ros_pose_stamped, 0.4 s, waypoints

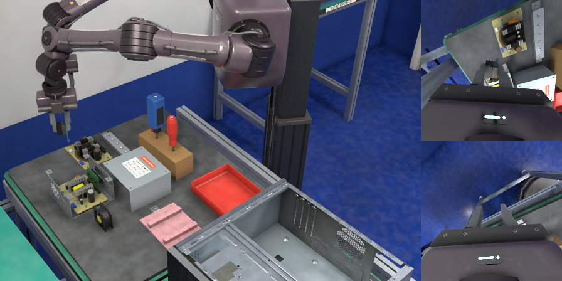R 630 -209 116, -1 0 -100, -100 -7 1, 41. L 619 75 160, 0 1 -100, -100 -7 0, 28. Base. Camera 395 1517 1183, -13 -78 -61, -99 14 2
right_pose: {position: {x: 0.6305, y: -0.2092, z: 0.1163}, orientation: {x: 0.731, y: -0.682, z: -0.003, w: 0.003}}
right_gripper: {position: 0.0406}
left_pose: {position: {x: 0.6189, y: 0.0750, z: 0.1596}, orientation: {x: -0.731, y: 0.683, z: 0.001, w: 0.003}}
left_gripper: {position: 0.0279}
base: {forward: 0.0000, left: 0.0000, turn_left: 0.000}

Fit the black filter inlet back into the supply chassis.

right_pose: {position: {x: 0.6294, y: -0.2030, z: 0.1183}, orientation: {x: 0.732, y: -0.682, z: 0.002, w: 0.001}}
left_pose: {position: {x: 0.6178, y: 0.0812, z: 0.1596}, orientation: {x: -0.733, y: 0.680, z: 0.002, w: 0.002}}
left_gripper: {position: 0.0160}
base: {forward: 0.0001, left: -0.0002, turn_left: -0.003}
